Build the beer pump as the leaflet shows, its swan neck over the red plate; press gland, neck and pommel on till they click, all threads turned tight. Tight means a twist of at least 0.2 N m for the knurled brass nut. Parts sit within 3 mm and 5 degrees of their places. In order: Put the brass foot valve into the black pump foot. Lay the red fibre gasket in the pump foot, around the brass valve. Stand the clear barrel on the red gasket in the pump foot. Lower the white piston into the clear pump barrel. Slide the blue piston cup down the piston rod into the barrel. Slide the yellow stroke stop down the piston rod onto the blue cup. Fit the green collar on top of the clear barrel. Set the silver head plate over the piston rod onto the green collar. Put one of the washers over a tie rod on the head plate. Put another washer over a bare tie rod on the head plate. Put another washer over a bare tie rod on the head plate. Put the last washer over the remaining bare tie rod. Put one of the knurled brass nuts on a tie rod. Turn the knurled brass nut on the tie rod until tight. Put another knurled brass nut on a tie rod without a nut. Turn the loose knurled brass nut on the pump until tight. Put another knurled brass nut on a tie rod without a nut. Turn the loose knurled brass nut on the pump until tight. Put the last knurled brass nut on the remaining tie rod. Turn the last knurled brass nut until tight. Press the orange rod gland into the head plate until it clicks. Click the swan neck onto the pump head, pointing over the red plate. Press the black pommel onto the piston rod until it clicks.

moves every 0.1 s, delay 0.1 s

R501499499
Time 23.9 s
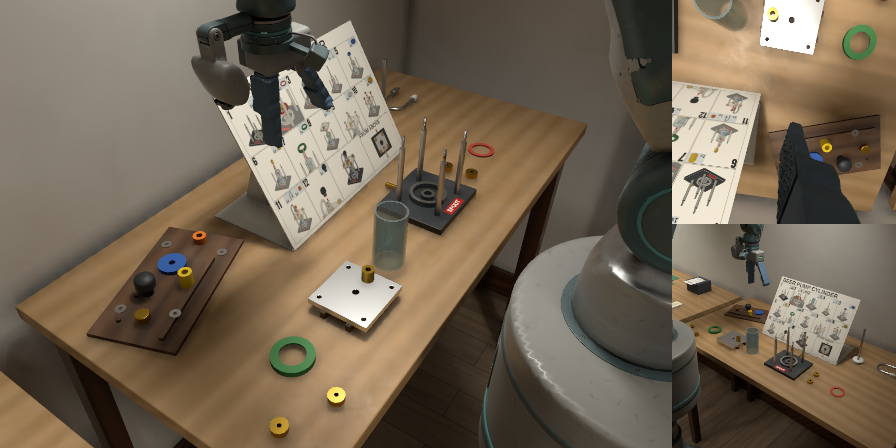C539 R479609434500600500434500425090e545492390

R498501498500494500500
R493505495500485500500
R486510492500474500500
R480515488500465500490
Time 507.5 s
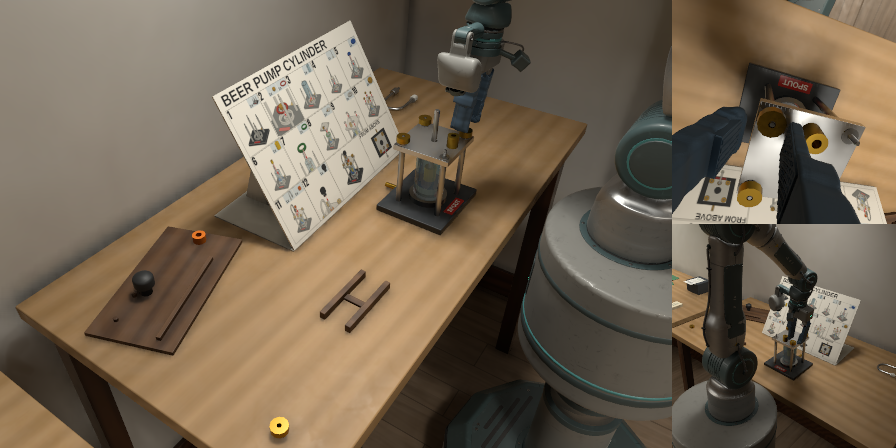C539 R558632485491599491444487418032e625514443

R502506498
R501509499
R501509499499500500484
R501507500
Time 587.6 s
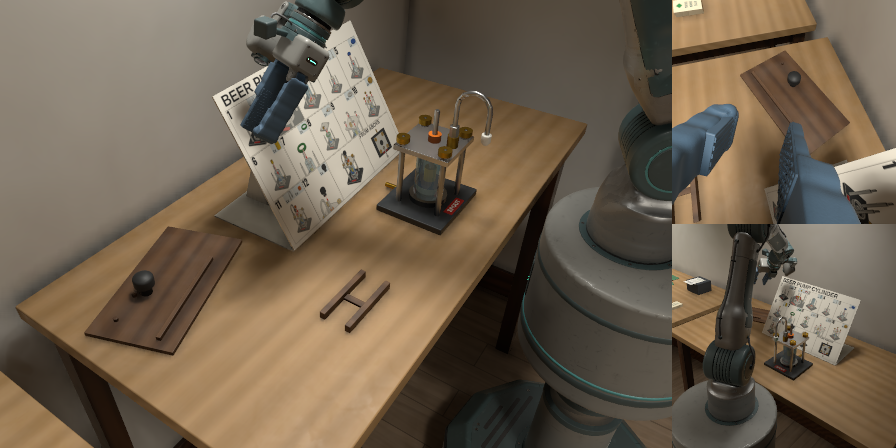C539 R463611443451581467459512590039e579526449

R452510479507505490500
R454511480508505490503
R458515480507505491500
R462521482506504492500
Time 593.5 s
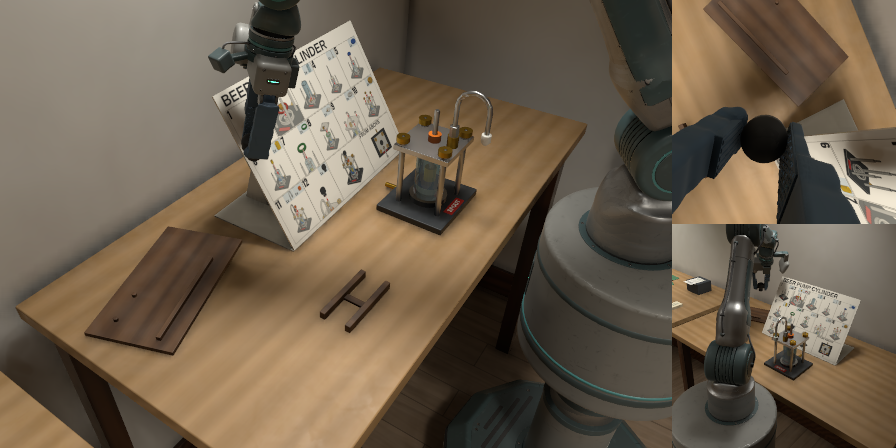C539 R473618450476597494476500597031e579526446

R552495524500505499500
R552495524500508498500
R552495525500511498500
R553495525501514498500
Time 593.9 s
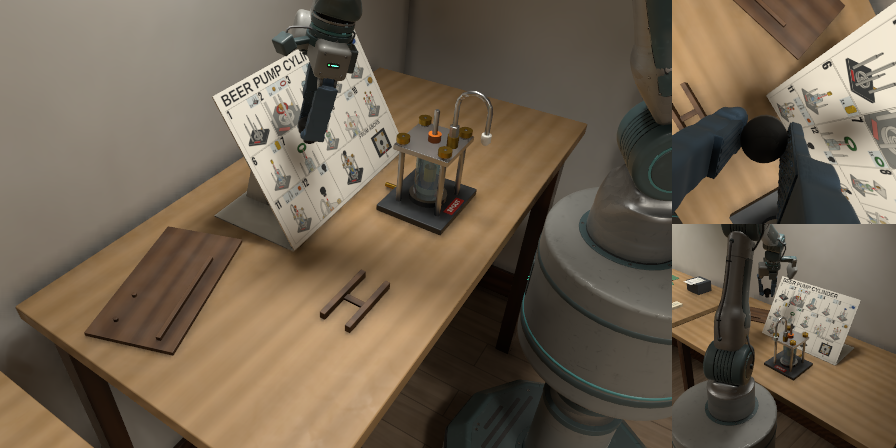C539 R494617460477597496487500599031e597519447

R553495526501515499500
R552495525500516499500
R552495526500517499500
R552495526501516499500
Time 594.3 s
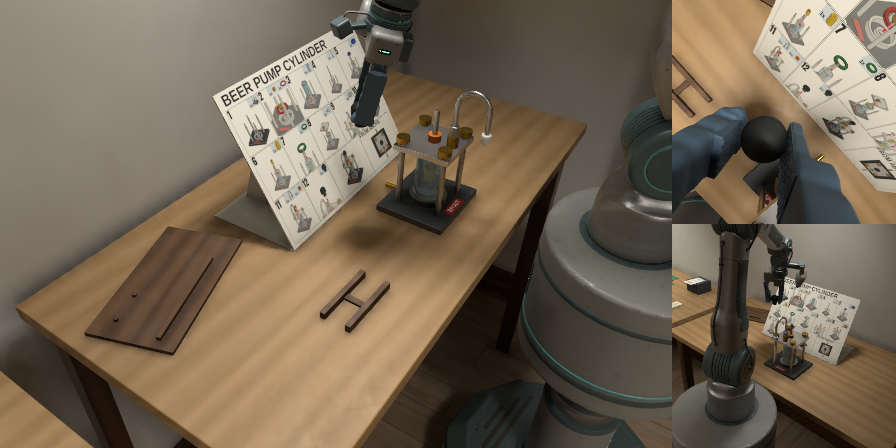C539 R516615471477597502510501600031e615515445

R552495525501515500500
R552495525501514500500
R551495525501512499500
R549496524500509499500
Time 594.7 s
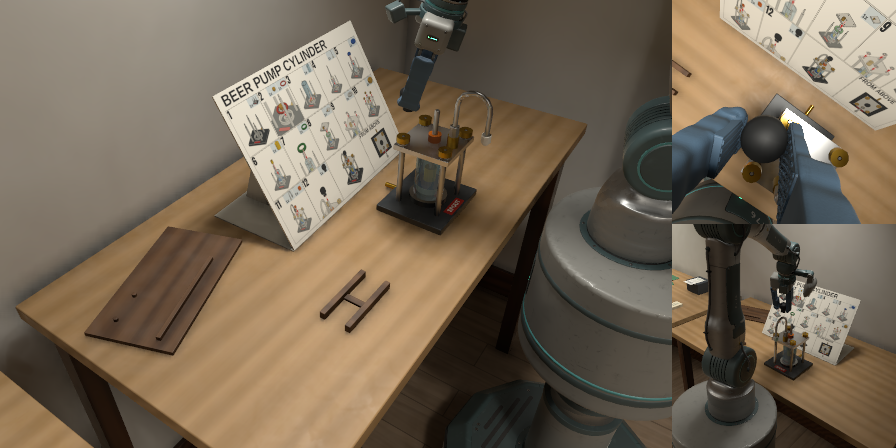C539 R538614481477597507529500596031e631514439

R540499519500505499500
R529503514
R515503507501501499500
hold
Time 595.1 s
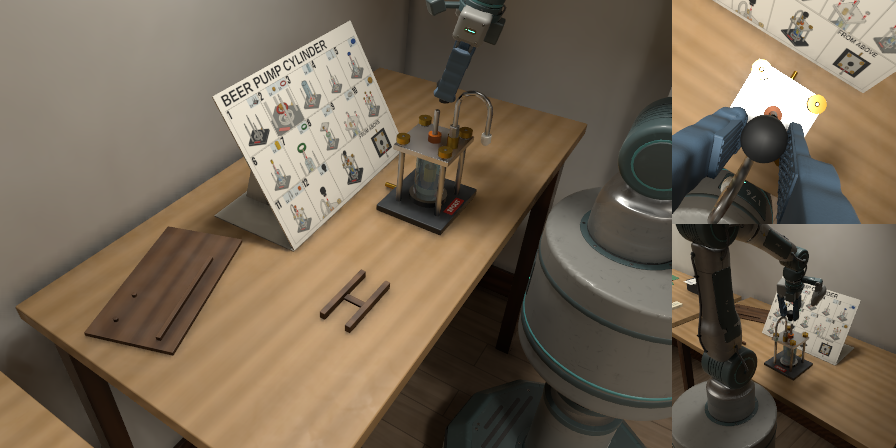C539 R550615487477597507533500594031e637514435

hold
R500498500
hold
hold
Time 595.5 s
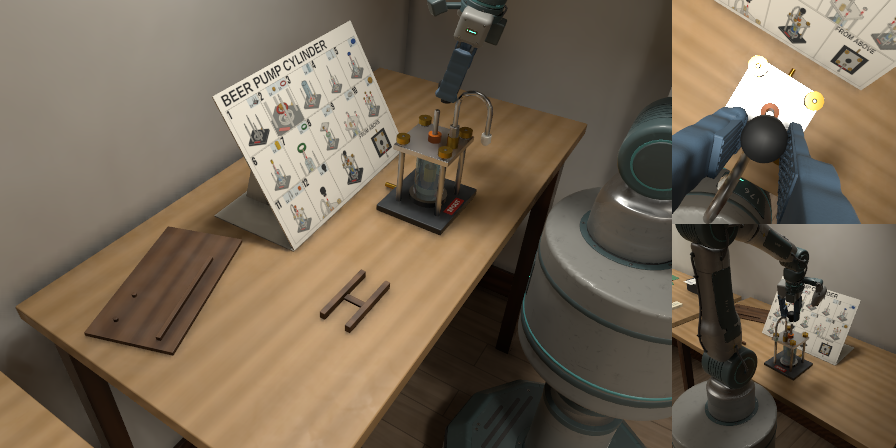C539 R550615487478597508533500594031e637514435

hold
R500499500
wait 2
R501499499
hold
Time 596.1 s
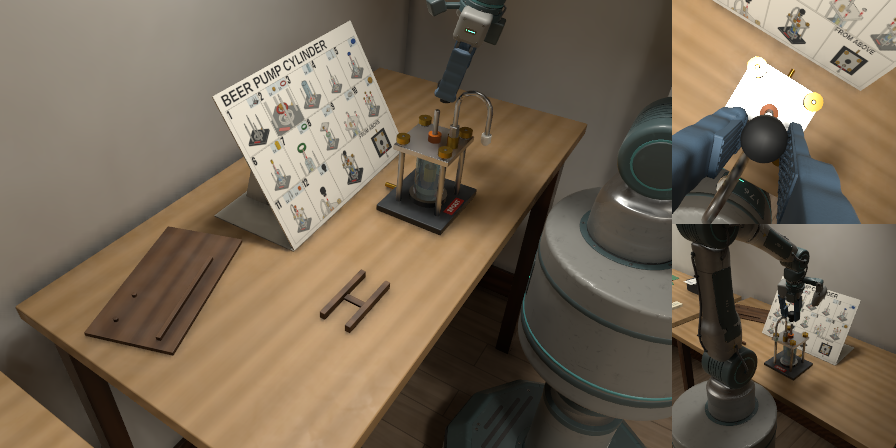C539 R550615488478597508533500594031e637514435

R500500499
R499501500
R499502500500500499500
R498503500
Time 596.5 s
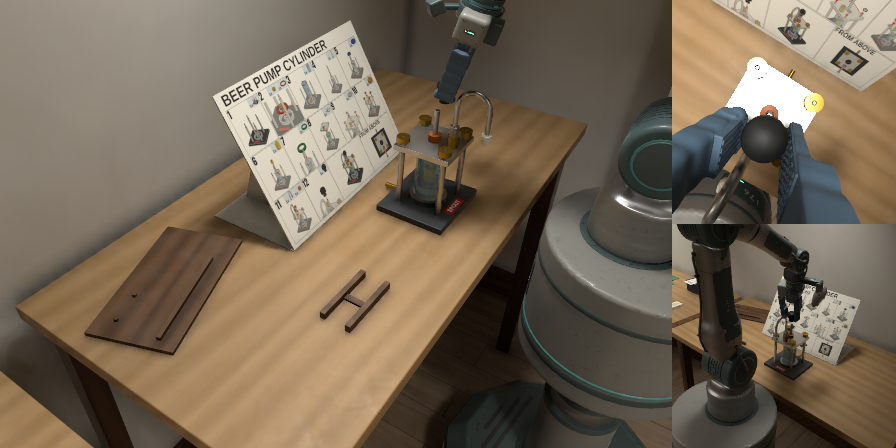C539 R549616488478597508533500594031e636514436

R498503500
R498502500500500499500
R499502500
R498503500
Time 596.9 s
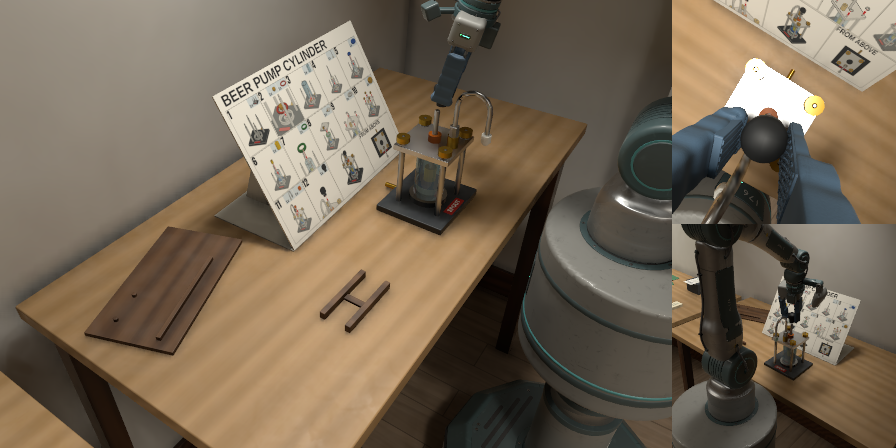C539 R548617488480598508533499594031e634514437

R498503500
R498502500500500499500
R499503500
R500504500
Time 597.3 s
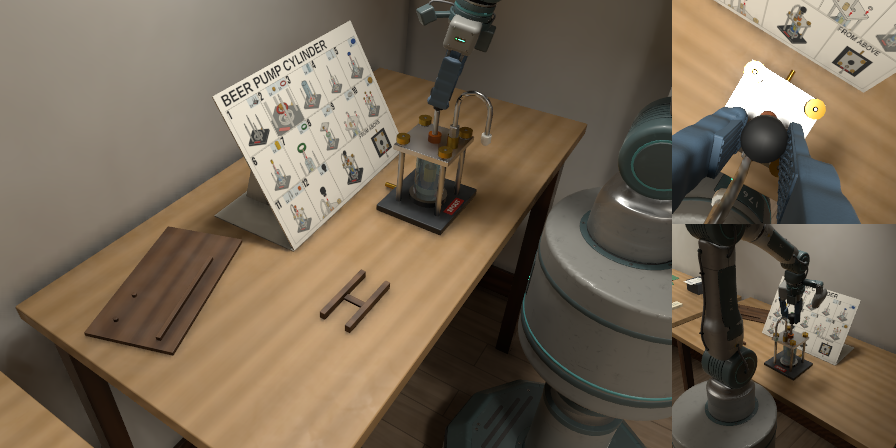C539 R547619488481598508533499594031e632514438

R501505500
R501504500
R501503499
R501501499
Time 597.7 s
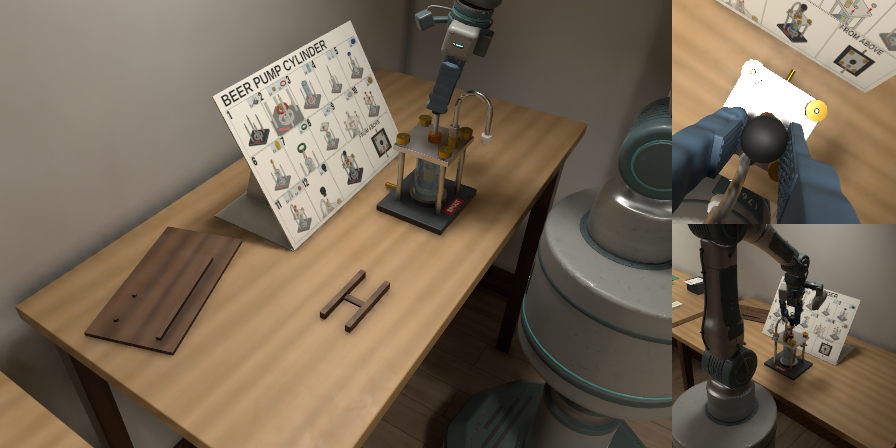C539 R547621488481598508533499594031e631514439

hold
hold
R501501500
R501502500
R501503499
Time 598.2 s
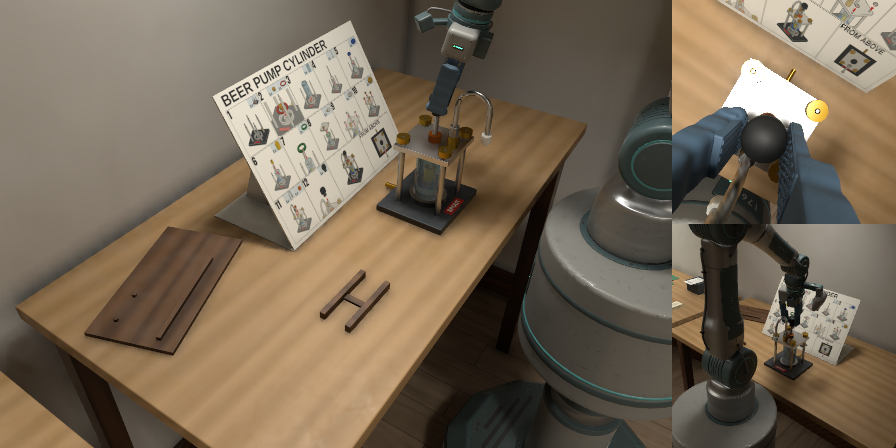C539 R547622488481598508533499594031e630514439

R501503499
R501503499
R501505500
R501507500
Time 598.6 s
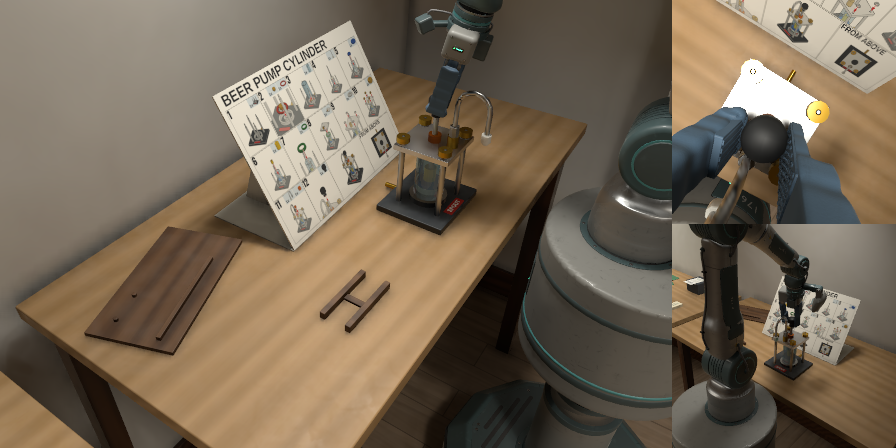C539 R547622488480598508533500594031e630514439

R502508499
R502510499
R502511499
hold
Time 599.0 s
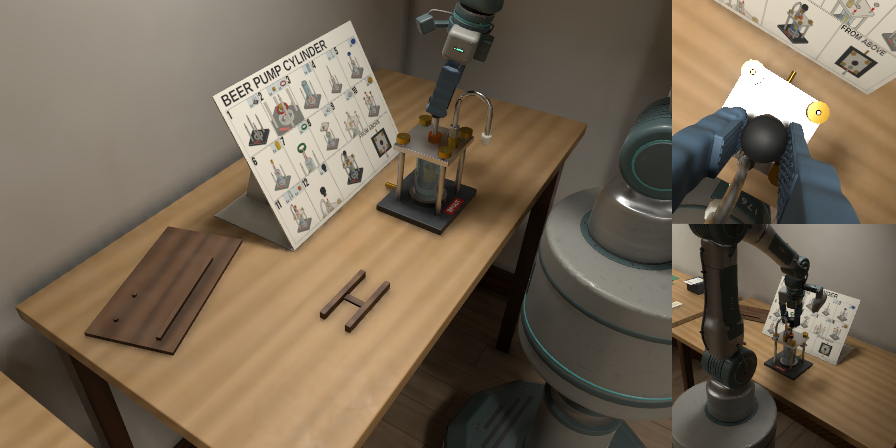C539 R547622488479597507533500594031e630514439

hold
R501507499
R501504499
R501501500
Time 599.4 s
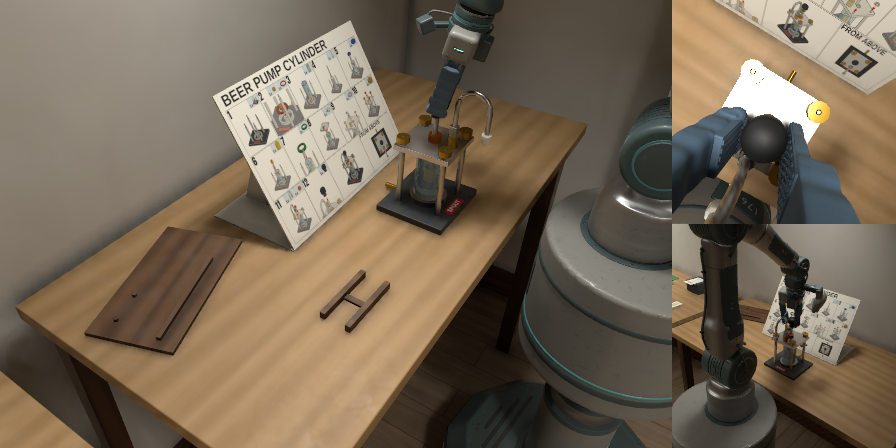C539 R547623488480598508533500594031e630514439

R501499500
R501498500
R501497500
hold
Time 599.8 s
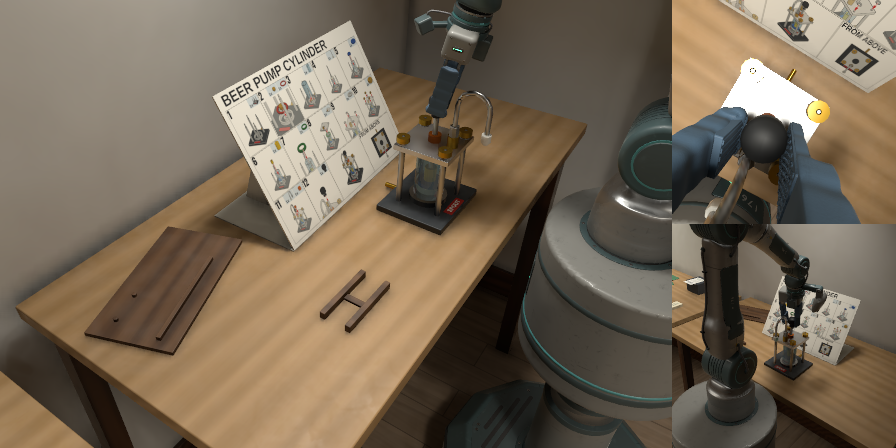C539 R547622488481598507533499594031e630514440

hold
hold
hold
R501499500500500500510
hold
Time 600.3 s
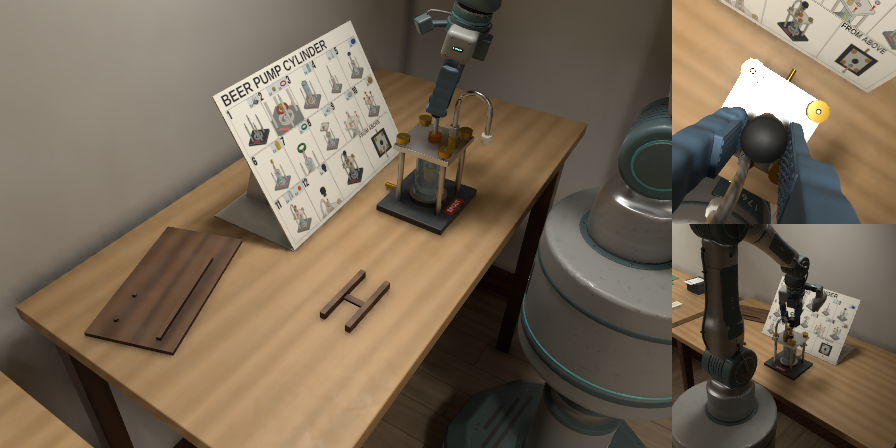C539 R547622488481598507533499594031e630514440

hold
R501500499
hold
hold
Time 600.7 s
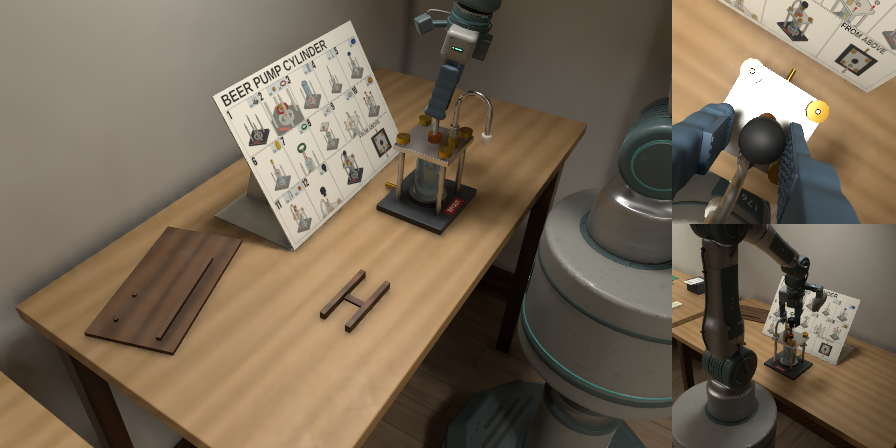C539 R547622489481598508533499594041e630514440

R501499500
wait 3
R501488499
R502476499
R507464496
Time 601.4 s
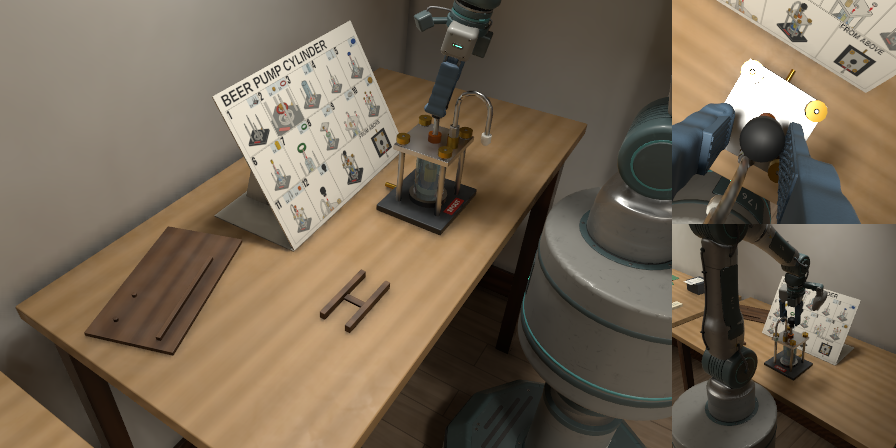C539 R547618488481598508533499594041e632514438

R512458493
R519456488
R525459484
R528461483
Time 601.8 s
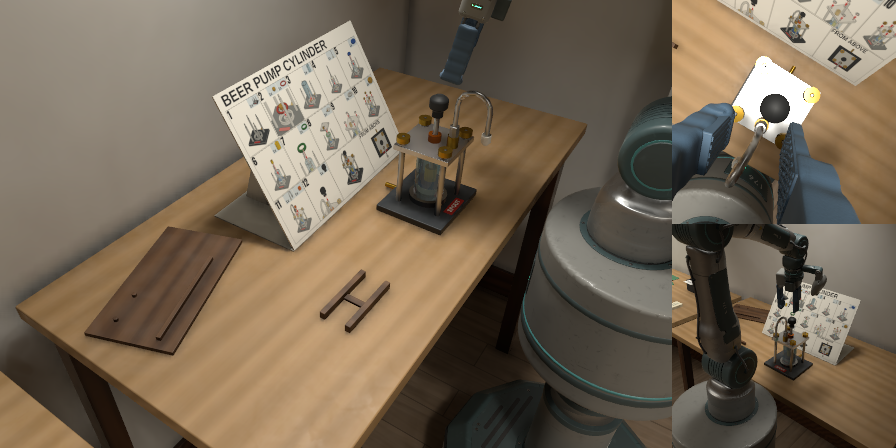C539 R554601484480598508533499594041e645516430

R527464483
R522471486
R516478490
R508488495
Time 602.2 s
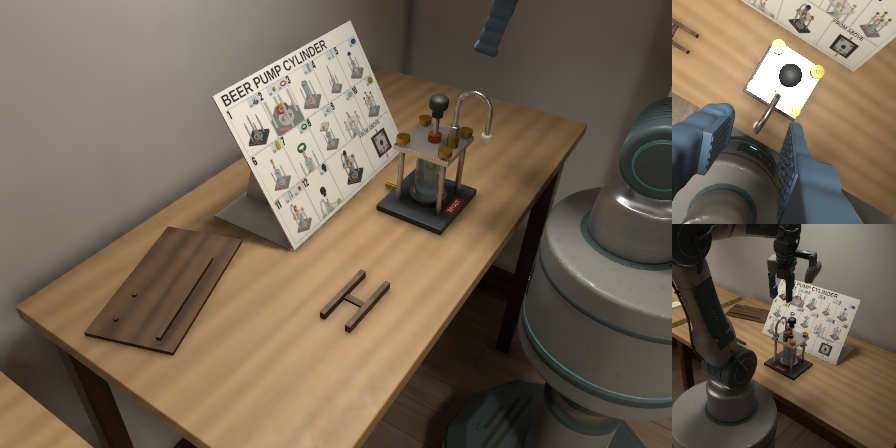C539 R563588478480598508533499594041e656519423

R503496498
hold
hold
hold
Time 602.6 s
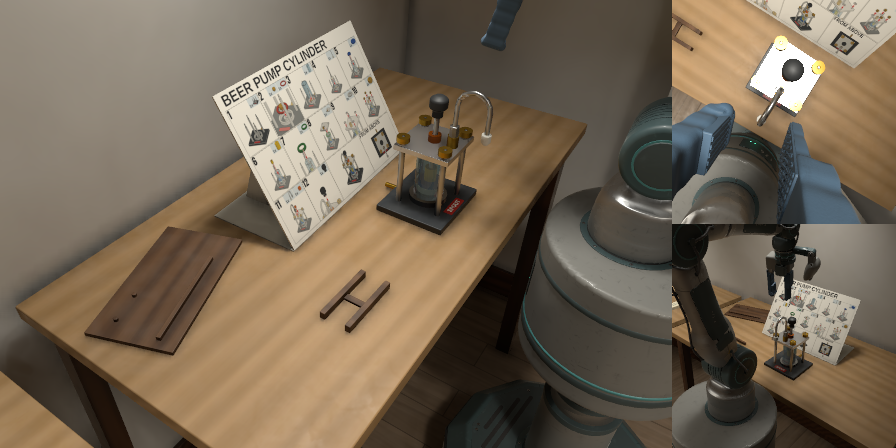C539 R564587478481598508533499594041e656520423

hold
hold
R500500499
hold
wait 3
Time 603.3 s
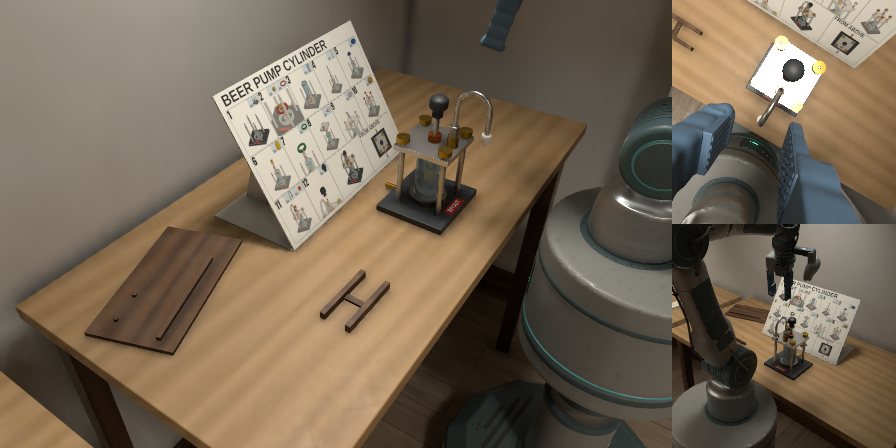C539 R564588478481598508533499594041e656520423

hold
hold
hold
hold
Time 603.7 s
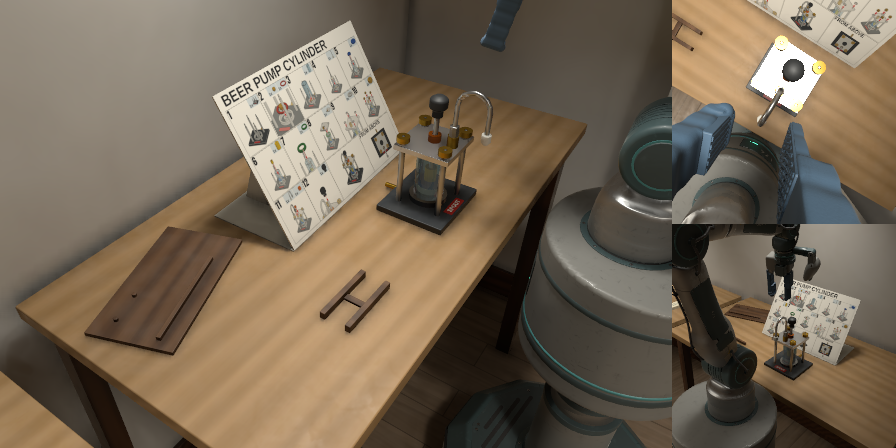C539 R564588478481598508533499594041e656520423

hold
hold
hold
hold
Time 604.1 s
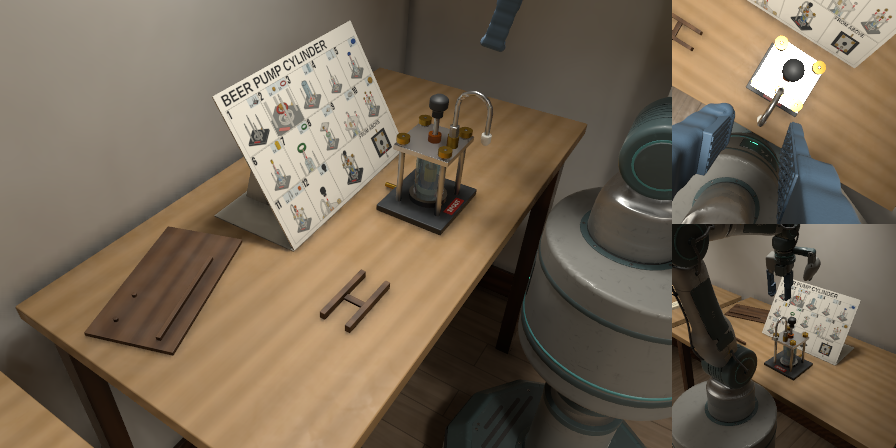C539 R564588478481598508533499594041e656520423

done
